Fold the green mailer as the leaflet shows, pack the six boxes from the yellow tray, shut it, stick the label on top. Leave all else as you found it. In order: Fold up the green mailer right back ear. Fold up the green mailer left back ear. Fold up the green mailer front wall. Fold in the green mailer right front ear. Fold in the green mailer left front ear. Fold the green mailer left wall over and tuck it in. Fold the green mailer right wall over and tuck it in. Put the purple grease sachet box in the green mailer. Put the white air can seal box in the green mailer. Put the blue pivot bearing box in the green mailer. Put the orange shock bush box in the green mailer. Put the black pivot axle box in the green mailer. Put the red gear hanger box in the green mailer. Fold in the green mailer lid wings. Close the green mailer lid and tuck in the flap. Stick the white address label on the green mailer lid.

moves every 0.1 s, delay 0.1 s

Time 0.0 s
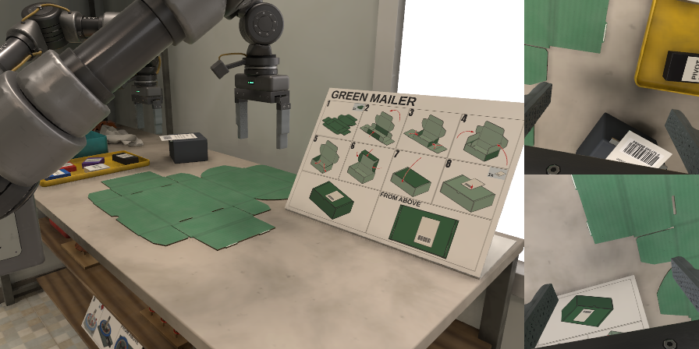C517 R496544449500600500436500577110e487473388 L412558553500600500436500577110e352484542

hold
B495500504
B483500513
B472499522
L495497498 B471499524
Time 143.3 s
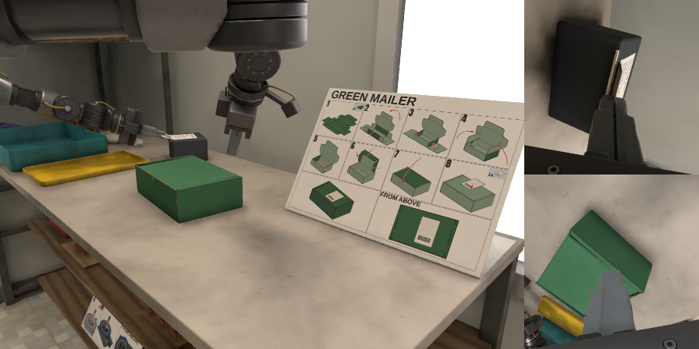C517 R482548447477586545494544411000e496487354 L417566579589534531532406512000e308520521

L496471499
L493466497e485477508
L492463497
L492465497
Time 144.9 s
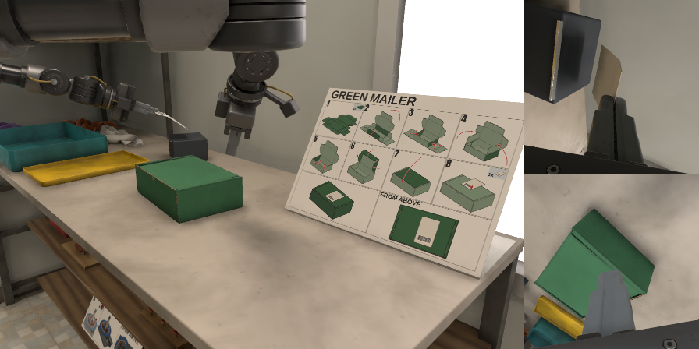C517 R479551456478589541503542409000e495487364 L417547568588534534532406512000e298509525

R484516548497489491500e486494560 L518502450500496500500
R489510531498493493500e489499540 L518501449500496500500
Re495499516 L519499449500496500500
R500500500 L520498447500496500500
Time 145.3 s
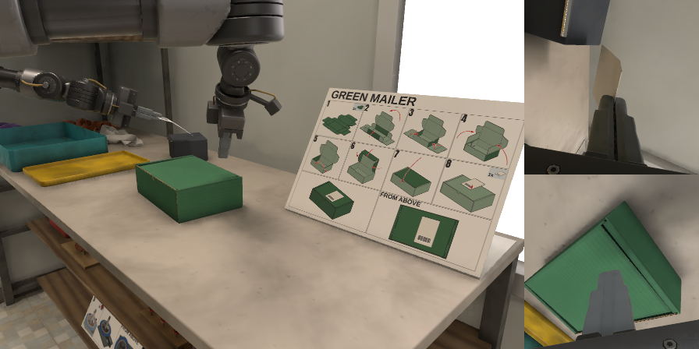C517 R475554467482591536514539409000e491486381 L423547550586534539531406514000e300511524

L519501447500496500500e521508497
L519500449500496500500
L518501450500496500500
L518501450500496500500
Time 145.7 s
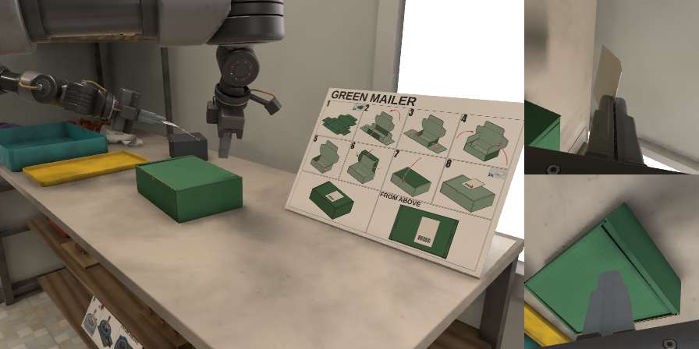C517 R475555467482591536514539409000e491486380 L431548527583534544530406516000e310515522

L519501449500496500500
L519500449500496500500e538510489
L519500449500496500500e541507487
L519500449500496500500
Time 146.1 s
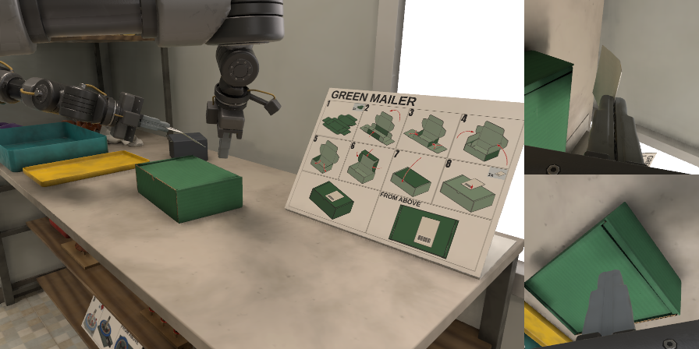C517 R475555467482591537514539409000e491486380 L438548509581534548529406518000e325520518

L518501449500496500500
L518501448500496500500
L518501450500496500500
L517505454501496500500
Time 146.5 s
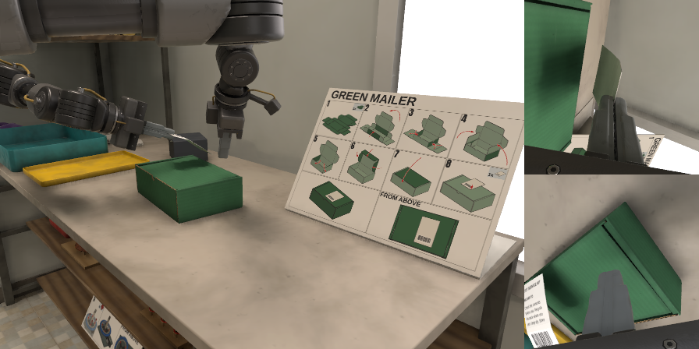C517 R475555467482591537514539409000e491486380 L445548488578534552528406520000e343520509

L513511462501497500500
L506518475500498500500
R498500503 L499523489
R489505515 L494524496
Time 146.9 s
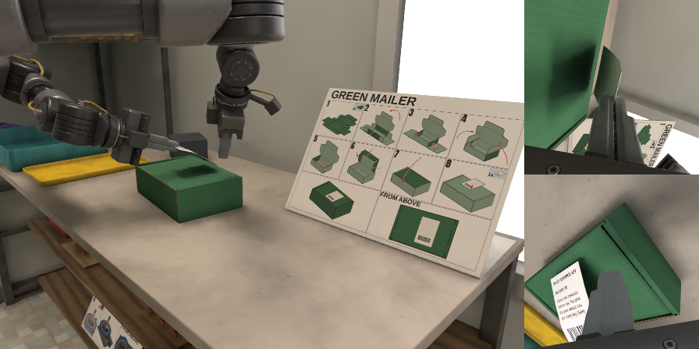C517 R475555467482591537514539409000e491486381 L448556477576534555528406520000e355517502

R479511528 L493521497
R474515535 L494519497
R474515535 L496518497
R476516532 L498511498500500500500
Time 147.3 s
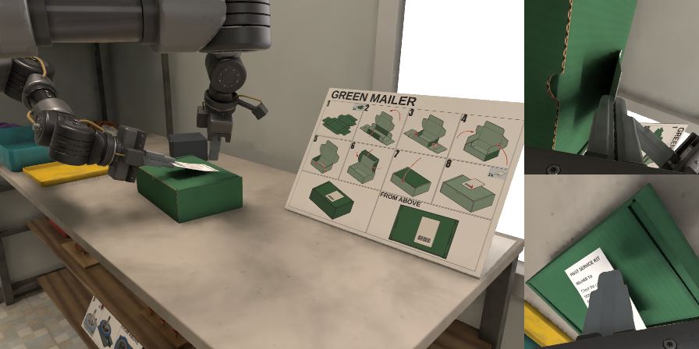C517 R466560479482591536514539409000e486489394 L446563476576534555528406520000e358515501

R480516527
R487517517
R494517507
R499511501
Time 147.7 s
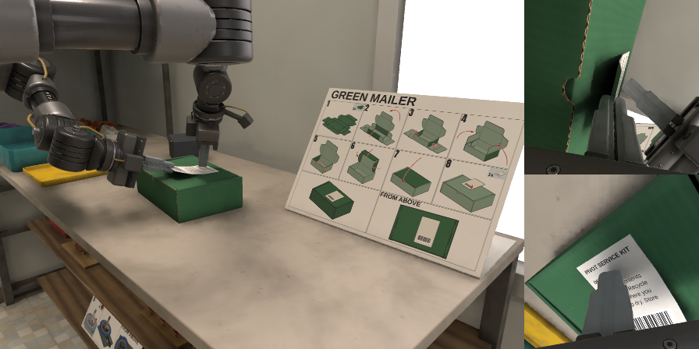C517 R461567487482591536514539409000e481493402 L445564476576534555528406520000e359515500

hold
hold
hold
L500499499500500500512
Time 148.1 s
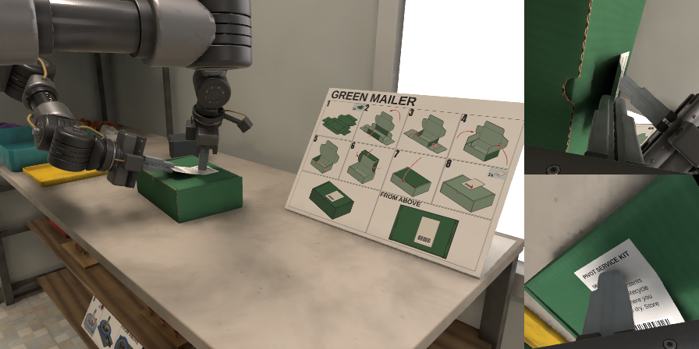C517 R461567487482591537514540409000e481494402 L445564476576534555528406520000e359515500

L498498498
L491498493
L483498487500501500509
L478496484
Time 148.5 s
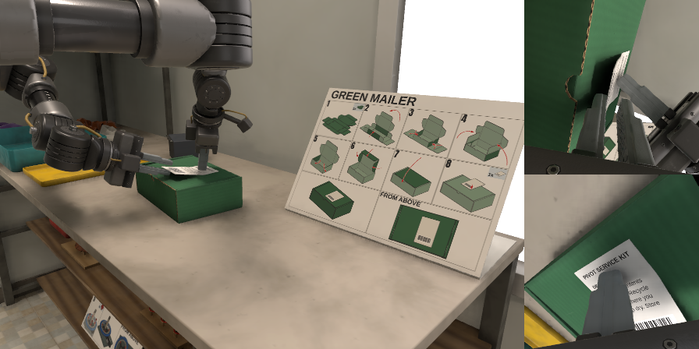C517 R460567487482591537514540409000e481494402 L441563472577534555528406520013e360513500

R499501498 L478493484500500500509
R492496493 L477483483
R483492486 L476473482500499500508
R480497485 L474466481
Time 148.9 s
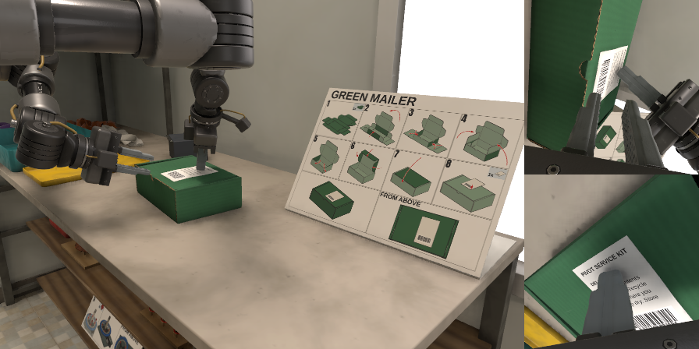C517 R456566484482591537514539409000e482494400 L431556465576534555528406520030e362507500

R483505487 L476467483
R483502487 L485479490500500500500
R481494487e504495494 L495492497e502494499
R482498487
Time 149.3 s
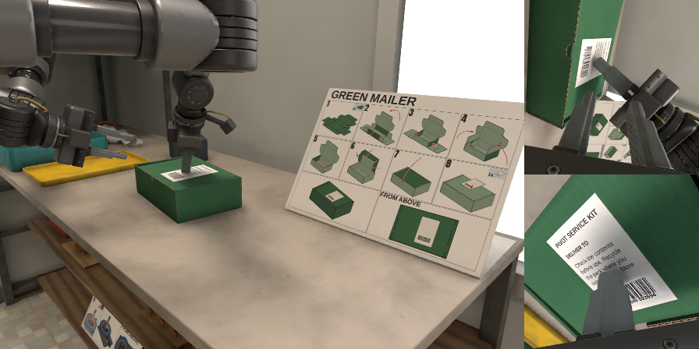C517 R450566479482591537514539409000e484494397 L426548462576534555528406520030e362504501

R485507489
R492508493
R497503498
hold
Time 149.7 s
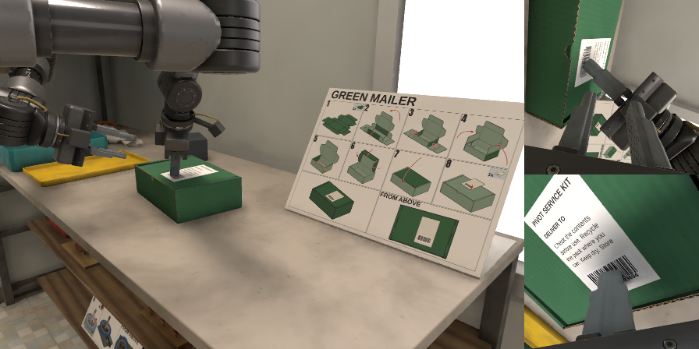C517 R446568476482591537514539409000e484495396 L426548461576534555528406520030e362503500

hold
hold
R502485498
R507471494500500501514
R519469484501502502508
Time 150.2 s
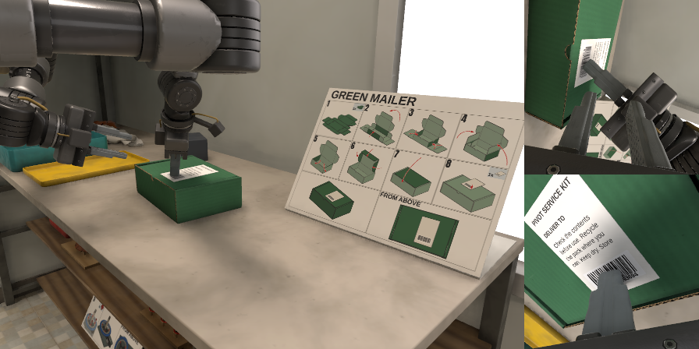C517 R447564476482591537514539409000e485492395 L426548462576534555528406520030e362503500

R529479474501504503512
R536485469501504504500
R538488468501504504511
R538489468501504504500
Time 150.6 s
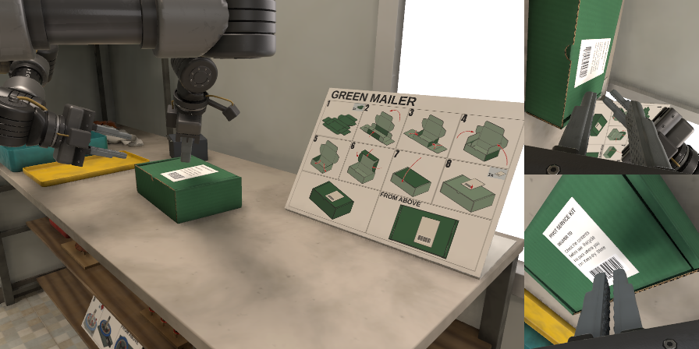C517 R458556466480590539508541409016e492490378 L426548461576534555528406520030e362503500

R536488468501504504506e512494454
R536488468501504504500e509494456 L499500500
R537488468501504504506e506494458
R538488468501505504500
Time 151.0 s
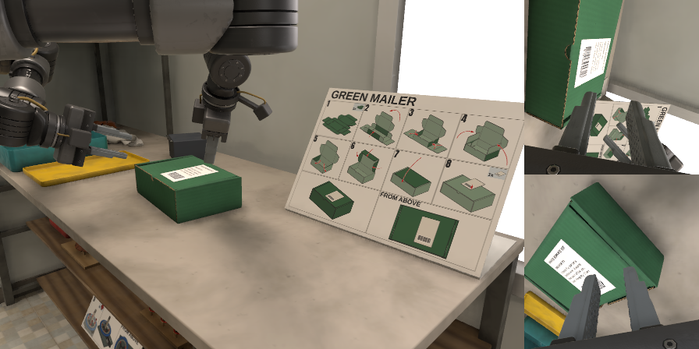C517 R475550451477588542499543410030e495488360 L426548461576534555528406520030e362503500

R535489470501504503500
R523492481501503502500
R508497493
hold
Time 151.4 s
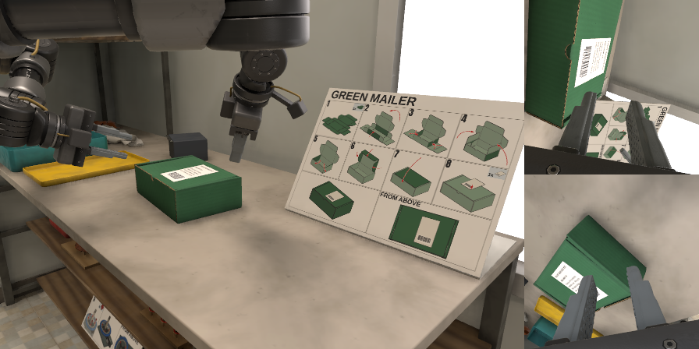C517 R485547442476586545494545411030e496487350 L426548461576534555528406520030e362504500

hold
hold
hold
hold
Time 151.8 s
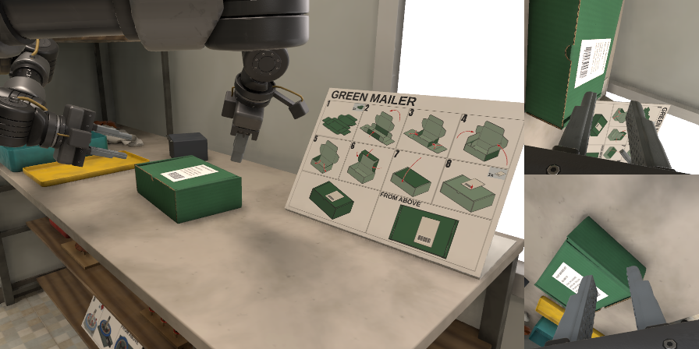C517 R485548443476586544494544411030e496487351 L426548462576534555528406520030e362504500

hold
hold
hold
hold
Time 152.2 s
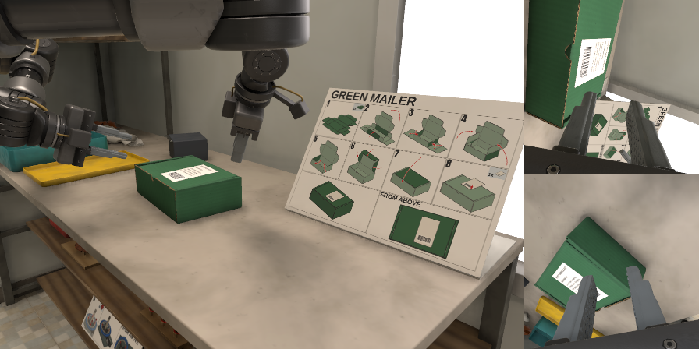C517 R485548443476586544494544411030e496487351 L426548462576534555528406520030e362504500

hold
hold
hold
hold
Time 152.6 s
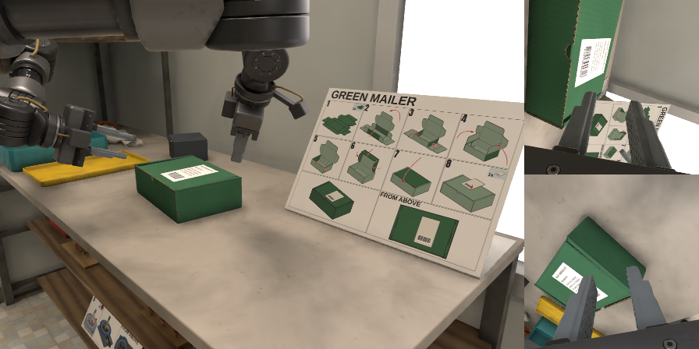C517 R485548443476586544494544411030e496487351 L426548461576534555528406520030e362504500

done
